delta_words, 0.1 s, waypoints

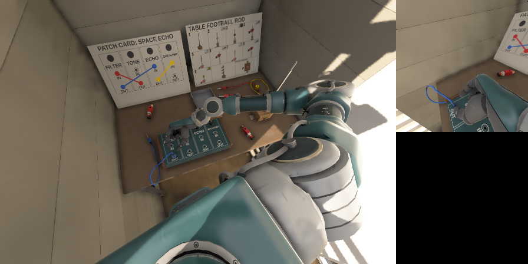R -98 541 213, -29 67 -68, -92 -1 39, 14, tips 15 26 124, 15 67 125, 7 44 74, -10 40 66, -22 39 59. Head -30 63. Camera 1396, 0 89 45, 100 0 0

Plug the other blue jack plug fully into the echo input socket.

R left 15 up 20 away 15 tipaway 13 ccw 4 tipright 5 close 1t500499500i499501500m500500500r500500500l500500500 E504499
